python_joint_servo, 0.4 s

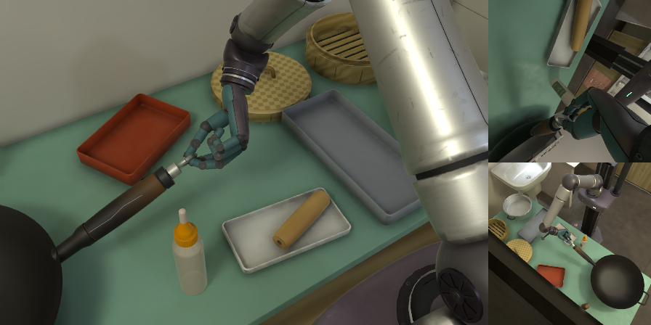R joints 8 57 0 80 34 87 102, 510 98 1047, 0 94 -34, -81 -20 -56, 0, tips 16 38 124, 23 51 125, 6 52 125, -10 40 65, -21 39 59. Torso joints 839. Base. Camera 13 307 1620, 57 -36 -74, -52 -85 1
arm.servo_j([0.136, 0.989, 0.008, 1.388, 0.591, 1.519, 1.777])
arm.gripper.move(0.000)
arm.move_thumb(0.016, 0.038, 0.124)
arm.move_index(0.023, 0.051, 0.125)
arm.move_middle(0.006, 0.052, 0.125)
arm.move_ring(-0.010, 0.040, 0.065)
arm.move_little(-0.021, 0.039, 0.059)
torso.move(0.839)
base.move(0.000, 0.000, 0.000)

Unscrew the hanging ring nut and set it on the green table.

arm.servo_j([0.197, 0.796, 0.096, 1.680, 0.591, 1.009, 1.202])
arm.move_thumb(0.017, 0.057, 0.117)
arm.move_index(0.020, 0.040, 0.121)
arm.move_middle(0.005, 0.041, 0.120)
arm.move_ring(-0.010, 0.040, 0.061)
arm.move_little(-0.021, 0.039, 0.056)
